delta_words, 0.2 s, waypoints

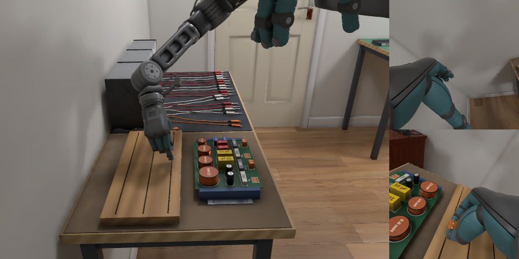R -72 455 751, 25 97 0, 2 0 -100, 7, tips 15 31 124, 16 62 125, 7 44 65, -10 41 57. L 118 55 339, 0 100 0, 90 0 43, 96, tips 15 12 123, 21 -106 124, 4 -106 125, -13 -107 122. Base. Camera 514, 0 45 89, 100 1 0

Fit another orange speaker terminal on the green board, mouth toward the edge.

R right 3 up 12 close 7t501512497i502487496m500500499r500501499 B500500500
